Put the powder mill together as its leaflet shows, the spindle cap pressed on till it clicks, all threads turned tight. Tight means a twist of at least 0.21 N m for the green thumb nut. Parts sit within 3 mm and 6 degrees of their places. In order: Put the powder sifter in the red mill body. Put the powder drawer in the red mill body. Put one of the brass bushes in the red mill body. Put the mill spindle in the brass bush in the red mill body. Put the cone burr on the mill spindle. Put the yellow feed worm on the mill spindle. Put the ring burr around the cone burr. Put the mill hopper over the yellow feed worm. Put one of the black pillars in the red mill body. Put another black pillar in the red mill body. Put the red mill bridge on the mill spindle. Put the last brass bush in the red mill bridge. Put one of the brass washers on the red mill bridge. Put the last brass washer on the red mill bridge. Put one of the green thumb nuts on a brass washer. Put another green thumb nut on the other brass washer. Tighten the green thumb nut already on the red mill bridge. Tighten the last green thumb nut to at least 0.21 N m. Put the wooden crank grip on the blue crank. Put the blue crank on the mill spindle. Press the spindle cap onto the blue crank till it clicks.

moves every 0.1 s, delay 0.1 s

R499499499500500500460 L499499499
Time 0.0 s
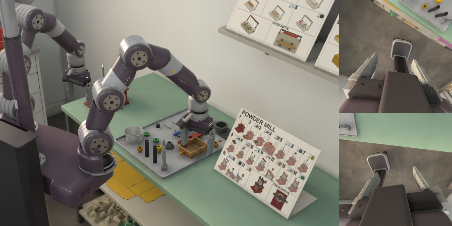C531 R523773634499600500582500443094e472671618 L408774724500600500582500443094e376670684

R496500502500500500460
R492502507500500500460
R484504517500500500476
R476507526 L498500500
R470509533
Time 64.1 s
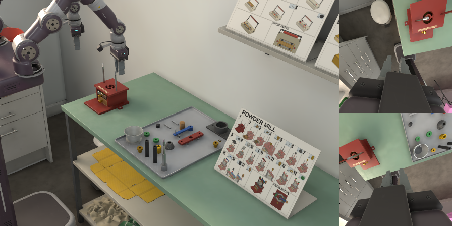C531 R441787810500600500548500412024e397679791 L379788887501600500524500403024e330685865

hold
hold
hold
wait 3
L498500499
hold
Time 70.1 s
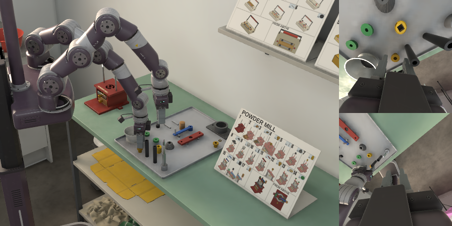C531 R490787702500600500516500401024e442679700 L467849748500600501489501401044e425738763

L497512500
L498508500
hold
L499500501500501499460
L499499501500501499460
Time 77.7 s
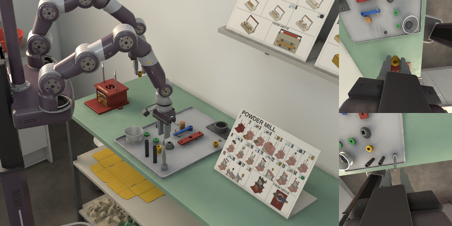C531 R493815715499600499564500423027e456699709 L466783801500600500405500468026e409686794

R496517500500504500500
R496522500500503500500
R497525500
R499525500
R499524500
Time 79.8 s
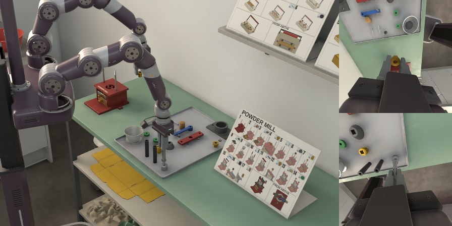C531 R492827715499600499560500420011e461710710 L466783801500600500405500468026e409686794

R483451514
R480451517500501500500
R479452518
R479452519501501500500
R479453518
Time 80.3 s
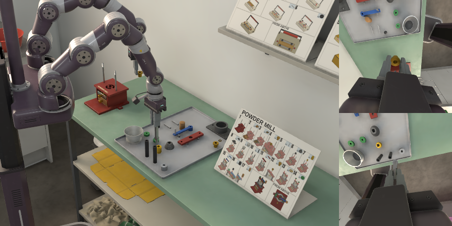C531 R483802723500600499559500419011e448688713 L466783801500600500405500468026e409686794

R479452518500502500500
R479452518
R479453518
R479454517501501501500
R482459515
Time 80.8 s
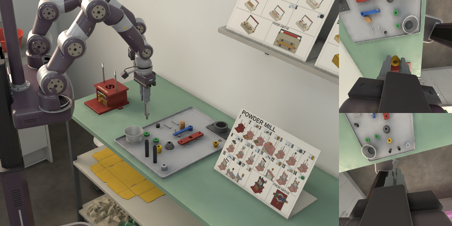C531 R471775733500600500557500418011e426668714 L466783801500600500405500468026e409686794

R485467513
R489476509500501500500
R493485506
R497492503
hold
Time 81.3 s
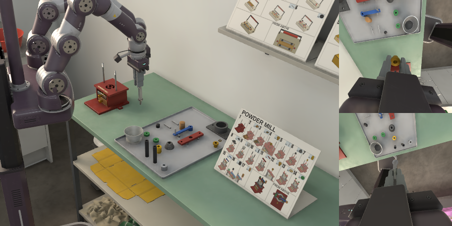C531 R467765738500600500556500417011e418664713 L466783801500600500405500468026e409686794

R499498500
hold
B500501501
B498509509
B494524524
B490538538
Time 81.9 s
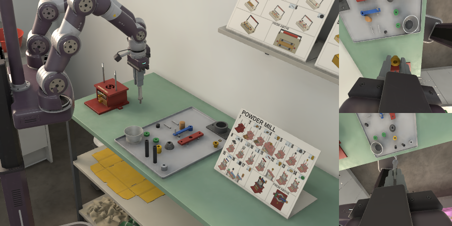C531 R466765740500600501557501418011e416664719 L464783804500600501406500466026e404686799

B488546546
B488546546
L497499501500500500500 B491538537
L502498493 B494524524
B498512512
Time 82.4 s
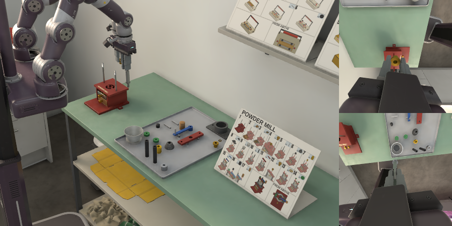C531 R450764777501600499568499427011e407664742 L439783839501600499412500453026e385686820

B503514515
B507528528
B509542540
B510549546
B509547545
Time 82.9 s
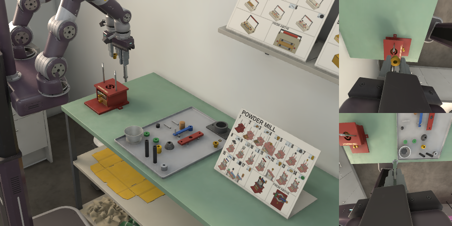C531 R447765793499600501574501433011e403664760 L430783854499600502416500446026e375687836

B507537535
B504521520
hold
hold
hold
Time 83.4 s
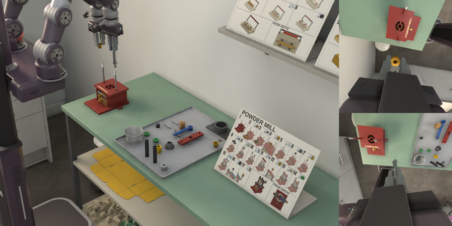C531 R434764823501600500581499441011e397664781 L411783882501600500422500437026e361686853

hold
hold
hold
hold
hold
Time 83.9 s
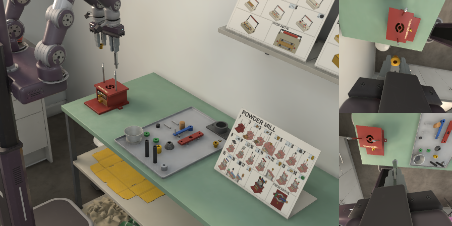C531 R435764822500600499581499441011e398664781 L412783882500600500422500437026e361686854

hold
hold
L501504498
L502511495
L506520490
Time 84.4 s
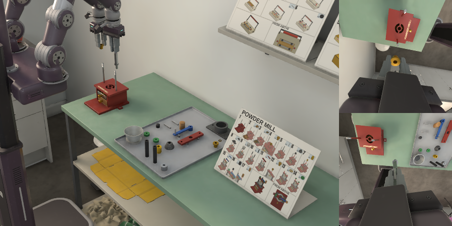C531 R435764821500600500581500441011e398664781 L413784880500600500422500437026e362688854

L510528484
L514534480
L515539479
L514542479500501499500
L512543481
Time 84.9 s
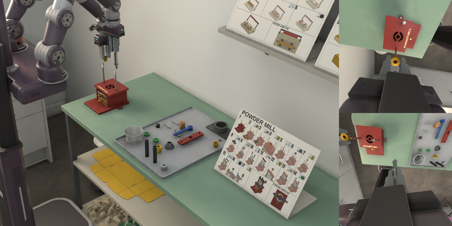C531 R435764821500600500581500441011e398664781 L419800872499600500422500437026e370697852

L509544486
L506544490
L503539494
L500531498
L499522500
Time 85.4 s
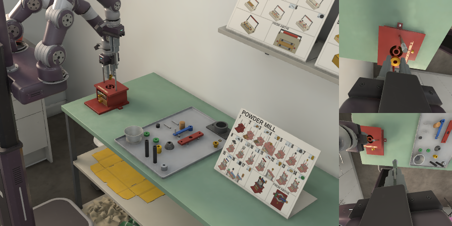C531 R435764821500600500581500441011e398664781 L424824865499600500422500438026e380716851

L499513500
L498506499
hold
hold
hold
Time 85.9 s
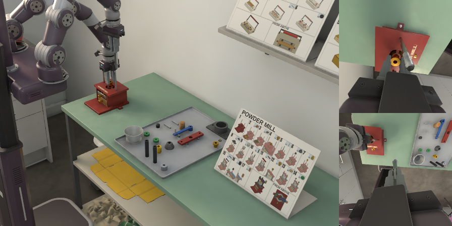C531 R435764821500600500581500441011e398664781 L424830865500600500422500438026e381719851

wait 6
L499500499
L498502499500500499500
L497502499
L497502499
L498503499
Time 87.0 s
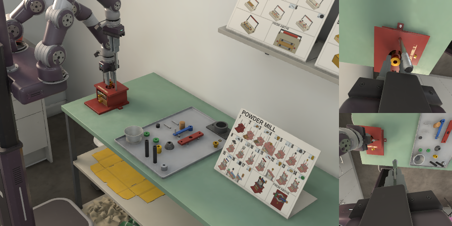C531 R435764821500600500581500441011e398664781 L423831865501600500422501438026e380719851

L499504499
L499504500
L499504500
L499504500
L499505499
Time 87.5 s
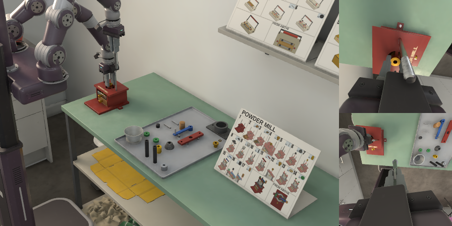C531 R435764821500600500581500441011e398664781 L423833865501600500422501438026e381721852

L499505499
L499504500
L499502500
hold
hold
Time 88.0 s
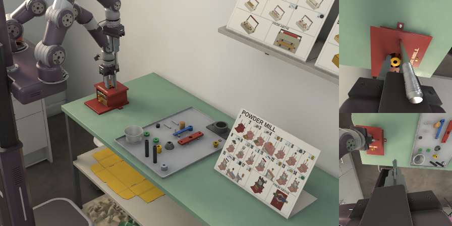C531 R435764821500600500581500441011e398664781 L423836865501600500422501438026e381723852

L499499500500500500510
hold
L499498499
L499493499
L499486499
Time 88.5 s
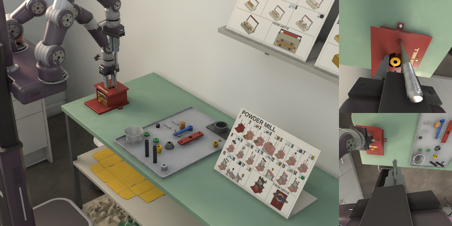C531 R435764821500600500581500441011e398664781 L423835865501600500422501438036e381723852

L499474500
L498463500
L496454500500500499500
L493449501499500499500
L487449502498500499500
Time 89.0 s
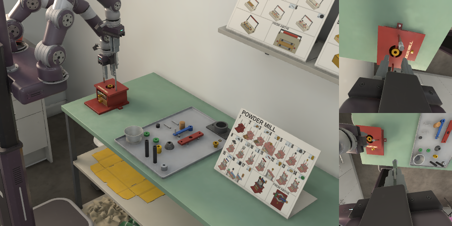C531 R435764821500600500581500441011e398664781 L422818865502600500422502438036e378711851

R498499500 L480452504497500499500
R497502505 L471458506495499498500
R495505511 L463465508494499497500
R491512521500501500500 L457472509494499496500
R488518530 L454479510493499495500
